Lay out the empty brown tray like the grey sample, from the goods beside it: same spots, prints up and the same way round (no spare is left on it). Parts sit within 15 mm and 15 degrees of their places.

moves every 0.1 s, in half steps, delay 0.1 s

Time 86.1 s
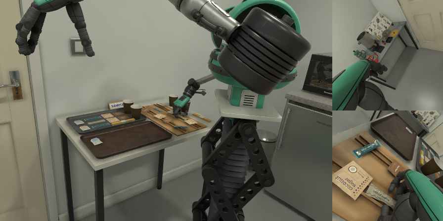C521 R532643599500600500423500436018t517524606i517570608m506543574r490541566l478539559e603549575 L446520383499600500599501513096t515512623i521394624m504394625r487393622l472396602e533511342

Rt500502500i500498499m500500499
Rt500501499i500500499m500500497r500500498l501500498
Rt500499500i500496500m499500500r500499500l501500500
Rt500502500i500496500m500500501r500500501
Rt500504500i500495500r500500501
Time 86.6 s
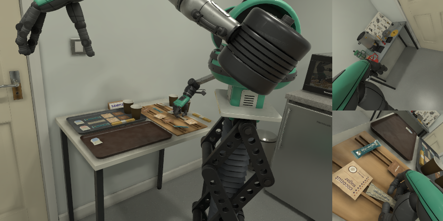C521 R532643599500600500423500436008t517530606i518562608m506543573r490540565l479539559e603549575 L446520383499600500599501513096t515512623i521394624m504394625r487393622l472396602e533511342

Rt500504500i500498500
hold
hold
Rt500500499i500498499m500500499r500500499l500500499
Rm500500498r500500497l500500498
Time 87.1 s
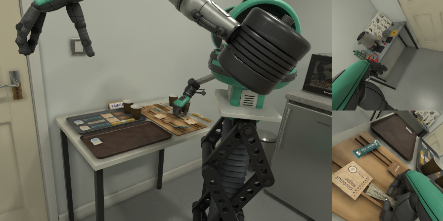C521 R532643599500600500423500436003t517533606i518560608m507543574r490540566l479539559e603549575 L446520383499600500599501513096t515512623i521394624m504394625r487393622l472396602e533511342

Ri500498499m500500497
Ri500498500l500500498
Rm500500498r500501498
Rt500501500
hold
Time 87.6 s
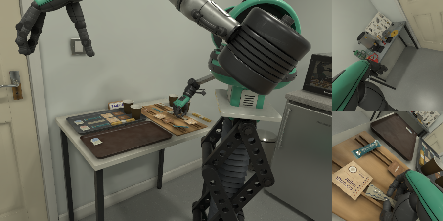C521 R532643599500600500423500436002t517533605i518557607m507543570r490541563l479540557e603549575 L446520383499600500599501513096t515512623i521394624m504394625r487393622l472396602e533511342

Ri500499499
Rt500501500
R500496500i500499500
R500494500
R500492500
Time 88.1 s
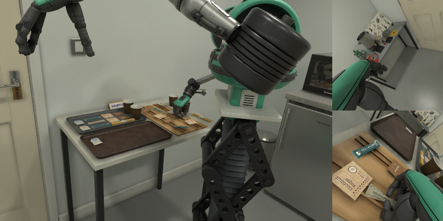C521 R532642599500600500423500436000t517534606i519556607m507543570r490541562l479540556e604548575 L446520383499600500599501513096t515512623i521394624m504394625r487393622l472396602e533511342

R500488500i500499500
R500480500m500500501r500500501
R500474500l500500501
R503470501
R501466502m500500501r500500501
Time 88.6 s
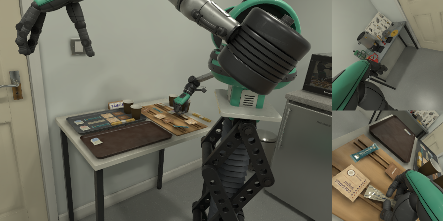C521 R532638599500600500423500436000t517535606i519556607m507543571r490541563l479540557e605546575 L446520383499600500599501513096t515512623i521394624m504394625r487393622l472396602e533511342

R500468500
R500480500m500500501l500500501
R500492500r500499501
hold
Rm499501501
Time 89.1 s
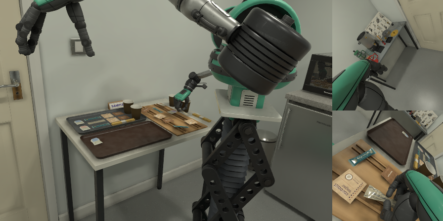C521 R533633599500600500423500436000t517535606i519556607m507543572r490540564l478540558e608543576 L446520383499600500599501513096t515512623i521394624m504394625r487393622l472396602e533511342

hold
R496494495498502501500
R486486486498506501500
R469480467499512503500e508488503
R448482448501520502500e509490501
R431488426500530500500e507508491
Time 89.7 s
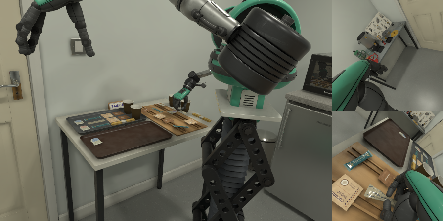C521 R529630596499600500421499439000t517535606i519556607m506544572r490540564l478540558e609542576 L446520383499600500599501513096t515512623i521394624m504394625r487393622l472396602e533511342

R416492415500540500500e498514494
R412496411500548500500e487514501
R413498412500550500500e485538484
R415498412498552501500e484574455
R413496412499556503500e478608420
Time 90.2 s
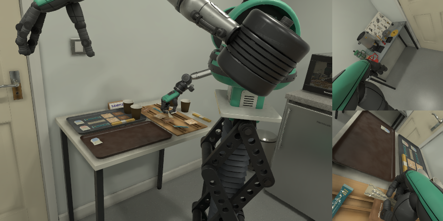C521 R510629576500600500405500469000t517535606i519556607m506544572r490540564l478540558e607546575 L446520383499600500599501513096t515512623i521394624m504394625r487393622l472396602e533511342

R413498414501558502500e467622392
R412496417501560502500
R412496417502560499500
R414498416502560499500
R414500416502560499500e408560391
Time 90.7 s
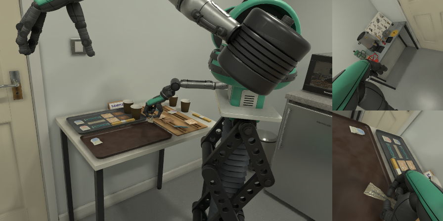C521 R489629554499600500402499519000t517535606i519556607m506544572r490540564l478540558e597574548 L446520383499600500599501513096t515512623i521394624m504394625r487393622l472396602e533511342

R415504414500558500500e400536430
R413508414502556499500e392522462
R413512412502554499500e378510476
R413518412502550499500e368498484
R415528414500546500500e364482484
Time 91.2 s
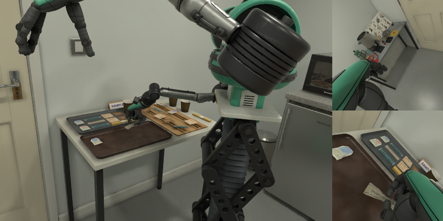C521 R469630534499600500420499560000t517535606i519556607m506544572r490540564l478540558e571583530 L446520382499600500599501513096t515512623i521394624m504394625r487393622l472396602e533511342

R427542426500538500500e375474484
R447552448500528500500e402472486
R472556475500518500500e438478491
R490546491e469488493
R499530498498502501500
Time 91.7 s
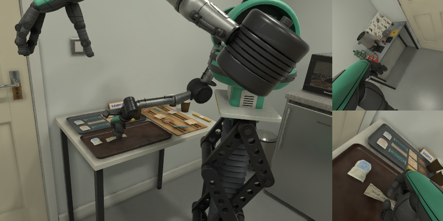C521 R451641516500600502445498583000t517535606i519556607m506544572r490540564l478540558e543578526 L446521382499600500599501513096t515512623i521394624m504394625r487393622l472396602e533511342

hold
hold
R500500500
hold
hold
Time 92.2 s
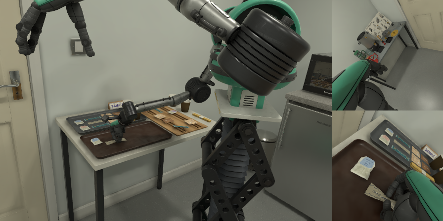C521 R450645516499600501445499584000t517535606i519556607m506544572r490540564l478540558e542577526 L446520382499600500599501513096t515512623i521394624m504394625r487393622l472396602e533511342

hold
hold
hold
hold
hold
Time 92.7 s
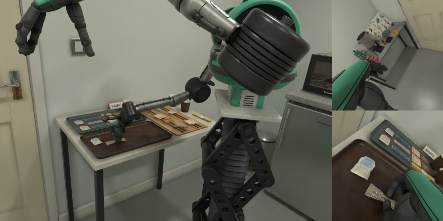C521 R450645516499600501445499584000t517535606i519556607m506544572r490540564l478540558e542577526 L446520383499600500599501513096t515512623i521394624m504394625r487393622l472396602e533511342

hold
hold
hold
hold
hold
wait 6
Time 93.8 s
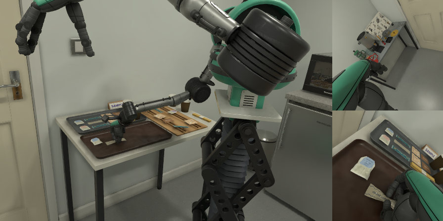C521 R450645516499600501445499584000t517535606i519556607m506544572r490540564l478540558e542577526 L446520383499600500599501513096t515512623i521394624m504394625r487393622l472396602e533511342

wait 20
Ri500501500
Rt500497501i499504501m500500501r500500501l501500501
Rt500494501i499509500m500500502
Rt500493502i499510500r500500501
Rt500495500
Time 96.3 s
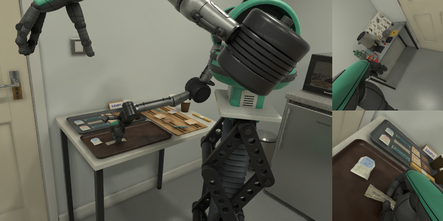C521 R450645516499600501445499584003t517533606i518558608m506544573r490540565l479539559e542577526 L446520383499600500599501513096t515512623i521394624m504394625r487393622l472396602e533511342

hold
hold
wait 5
R501496502
R501494502
R500486500
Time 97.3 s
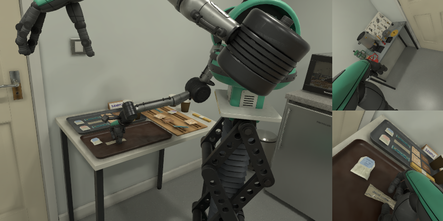C521 R450645516499600501445499584014t517527606i518567608m506544574r490540566l479540559e542577526 L446520383499600500599501513096t515512623i521394624m504394625r487393622l472396602e533511342

R500474500
R500454500e502500514
R501432502e496494532
R500426500e489488541
R502448499e488488533
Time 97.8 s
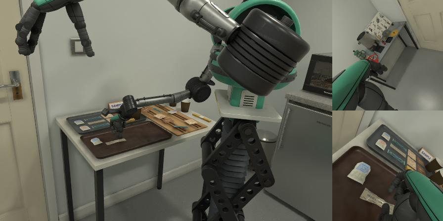C521 R450636516499600501445499584014t517527606i518567608m506544574r490540566l479540559e542577529 L446520382499600500599501513096t515512623i521394624m504394625r487393622l472396602e533511342

R502476499e490492519
hold
R498498501
hold
hold
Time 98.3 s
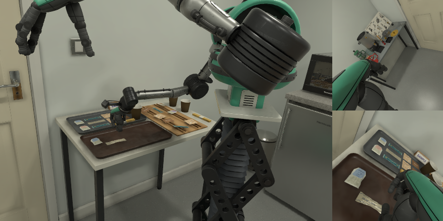C521 R450629516499600501446499584014t517527606i518567608m506544574r490540566l479540559e541575534 L446520383499600500599501513096t515512623i521394624m504394625r487393622l472396602e533511342

hold
Rt500499503i499502504
Rt501490512i498512513
Rt502476517i497527516
Rt498467513i499530511
Rt500471505i500524503
Rt497484500i501512499
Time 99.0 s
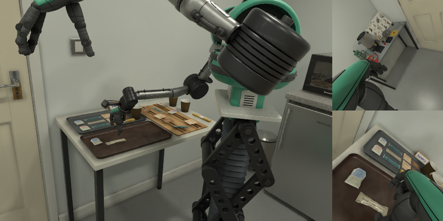C521 R450629516499600501445499584050t518504624i514594625m506544574r490540566l479540559e541575534 L446520382499600500599501513096t515512623i521394624m504394625r487393622l472396602e533511342

Rt498494499
hold
Rt499503501i500499501
R506496510500494500500t500508501i500493502
R513492523500486500500t500513501i500489501
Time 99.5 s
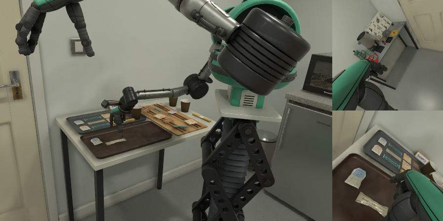C521 R450629516499600501445499584070t515490624i515604624m506544574r490540566l479540559e541575534 L446520382499600500599501513096t515512623i521394624m504394625r487393622l472396602e533511342

R524494542500470500500t500513500i500486501
R534496557500454500500t500503501i500494501
R541498570500438500500t499500500i500499500
R545498574500426500500t500501500i499500500
R543500573498418501500t500514499i500488500m500500498r500500499l500500499e570438629
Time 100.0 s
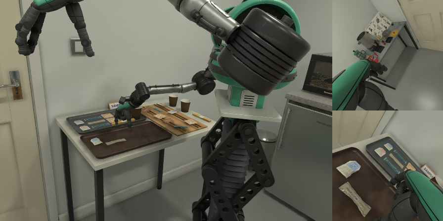C521 R458627529499600501419499558052t515501625i515592626m506544574r490540566l479540559e552574550 L446520383499600500599501513096t515512623i521394624m504394625r487393622l472396602e533511342

R542500571497416499500t501525499i501477500m500500497r500500497l500500497e557418624
R540500566497414499500t500498500i500502500m500500501r500500501l500500501e541404611
R536500563497414499500t500495500i500504499m500500502e523396594
R530500559498424501500t499487500i499512499l500500502
R526500554498434501500i500504499
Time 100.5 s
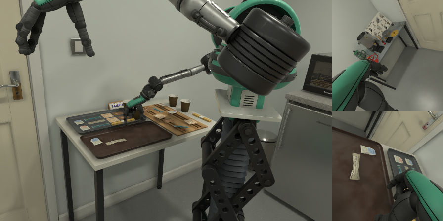C521 R467627543500600500400500495040t515510625i515585626m506544574r491540566l479539559e565555579 L446520383499600500599501513096t515512623i521394624m504394625r487393622l472396602e533511342

R525500546498442501500
R523500545498444501500
R520500544500444500500
R519500542500444500500
R523500545500434500500
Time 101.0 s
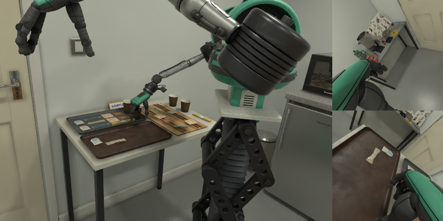C521 R473627557499600500419500441047t515504625i515589625m506544574r490540566l479539560e564540588 L446520383499600500599501513096t515512623i521394624m504394625r487393622l472396602e533511342

R530500553498422501500
R532498558498414501500
R534498562498412501500
R534498564500412500500
R536500567500412500500
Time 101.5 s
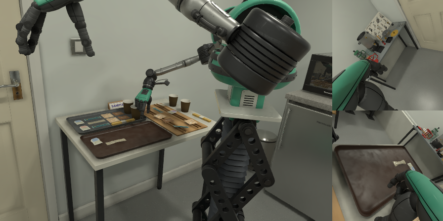C521 R481627571499600499474499403047t515504625i515589625m506544574r490540566l479539560e559544585 L446520383499600500599501513096t515512623i521394624m504394625r487393622l472396602e533511342

R539500570502414499500
R541500574501416497500
R541500574503424497500
R539502570501434497500
R533506560502450499500
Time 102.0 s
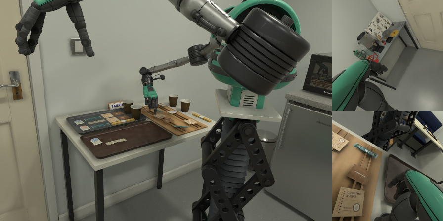C521 R490627586500600498537498407047t515504625i515589625m506544574r490540566l479539560e545545580 L446520383499600500599501513096t515512623i521394624m504394625r487393622l472396602e533511342

R524508544504464498500
R515506526504480498500
hold
hold
hold
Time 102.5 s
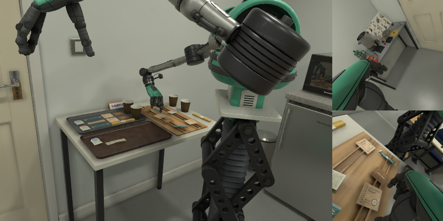C521 R495628596501600499561499421047t515504625i515589625m506544574r490540566l479539560e540545578 L446520383499600500599501513096t515512623i521394624m504394625r487393622l472396602e533511342

Ri505503500m500496501
Rm500499503
Ri505502500m500499504
Ri502501500m500500504
Rm500499503
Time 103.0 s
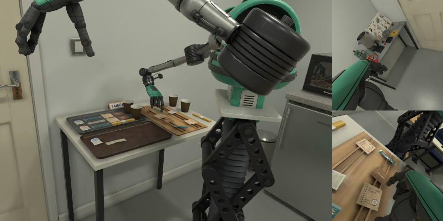C521 R495628596501600499561499421048t515504625i521592625m506542578r490540566l479539560e540545577 L446520383499600500599501513096t515512623i521394624m504394625r487393622l472396602e533511342

Rm500499503
Rm500499503
Rm500499503
Rm500499503
Rm500499503
Rm500499503
Rm500499503
Rm500499503
R508504499500502500500m500499503
R523512497500504500500m500499503
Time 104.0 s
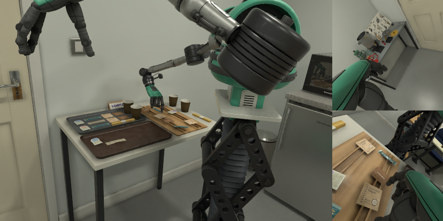C521 R495628596501600499561499421046t515504625i521592625m506539587r490540566l479539560e540545577 L446520383499600500599501513096t515512623i521394624m504394625r487393622l472396602e533511342

R529528497500508500500m500499503
R523546499500510500500m500500504
R513554499500508500500m500500504
R504546498m500500504
R497528499m500500504
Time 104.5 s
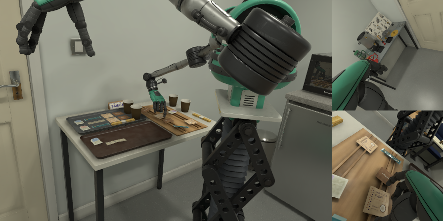C521 R500635595501600499556499417046t515504625i521592625m506538593r490540566l479539560e542548576 L446520383499600500599501513096t515512623i521394624m504394625r487393622l472396602e533511342

Rm500500504
Rm500500504
R503504501m500500504
Rm500500504
Rm500501504
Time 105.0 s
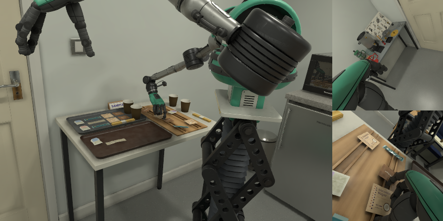C521 R500640595501600499556499417045t515505625i521592625m506538600r490540566l479539560e539550573 L446520382499600500599501513096t515512623i521394624m504394625r487393622l472396602e533511342

Rm500501504
Rm499501504
R502502499
R500498500m500500502
R500496500m500501502
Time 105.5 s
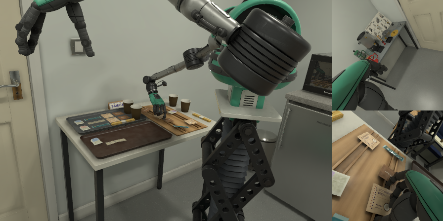C521 R500640595501600499556499417046t515505625i521592625m505539606r490540566l479539560e539550574 L446520382499600500599501513096t515512623i521394624m504394625r487393622l472396602e533511342

Rm500501502
Rm500501502
hold
Rm500500501
hold
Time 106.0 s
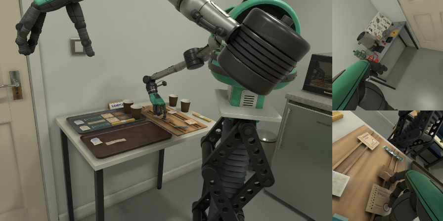C521 R500639595501600499556499417047t515504625i521592625m505540609r490540566l479539560e540549574 L446520383499600500599501513096t515512623i521394624m504394625r487393622l472396602e533511342

Rt501505500i500493501
Rt501509500
Rt501509500i500493500
Rt501507500i500493500
Ri500494500
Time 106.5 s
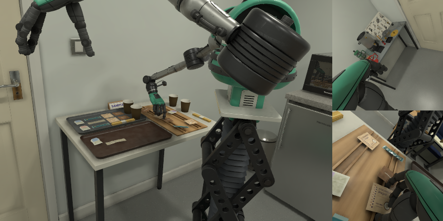C521 R500639595501600499556499417038t516510625i521586626m505540610r490540566l479539560e540549574 L446520383499600500599501513096t515512623i521394624m504394625r487393622l472396602e533511342

Ri500494500
hold
hold
hold
hold
R500498500
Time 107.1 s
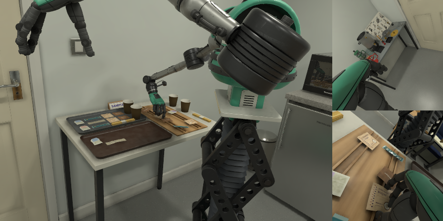C521 R500639595501600499556499417030t516515625i521579626m505540610r490540566l479539560e540549574 L446520383499600500599501513096t515512623i521394624m504394625r487393622l472396602e533511342

R500496500
R500494500
R502492499
R502486499
R503480501
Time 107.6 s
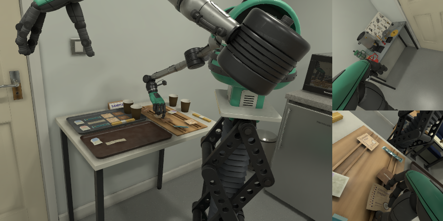C521 R500638595501600499556499417030t516515625i521579626m505540610r490540566l479539560e541549575 L446520383499600500599501513096t515512623i521394624m504394625r487393622l472396602e533511342

R500474500e517482521
R500470500
R500468500
R500468500
R500478500
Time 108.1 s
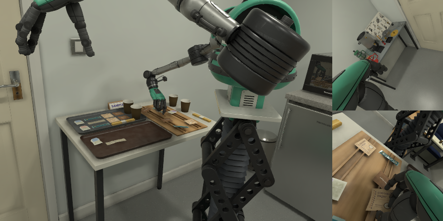C521 R500631595501600500556499417029t516515625i521578626m505540610r490540566l479539560e546545580 L446520383499600500599501513096t515512623i521394624m504394625r487393622l472396602e533511342

hold
hold
hold
hold
R494498490500510500500
